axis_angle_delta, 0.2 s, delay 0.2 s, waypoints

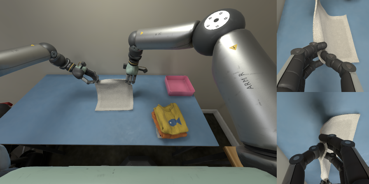R 627 64 154, 0 21 -98, -100 0 0, 2, tips 0 -5 143, 23 1 144, 0 14 148, -23 2 145. L 625 306 155, 0 -71 -71, -99 10 -10, 0, tips 0 4 142, 23 -1 144, 0 -13 149, -23 -4 144. Base. Head 0 49. Camera 134 3 601, 66 0 -75, 0 -100 0

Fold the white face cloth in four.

right position: 3.1 -0.1 -2.6; rotation: 0.88 -0.45 -0.15 0.9; gripper: 0.0; thumb: 0.0 1.0 -0.5; index: 0.0 -0.1 -0.1; middle: 0.0 -1.4 -0.5; ring: 0.0 -0.2 -0.1
left position: 3.1 0.1 -2.5; rotation: 0.45 0.87 -0.19 0.3; thumb: 0.0 -0.8 -0.4; index: 0.0 -0.1 0.0; middle: 0.0 1.3 -0.5; ring: 0.0 0.2 -0.1
base: 0.0 0.0 0.0
head: 0.2 0.1
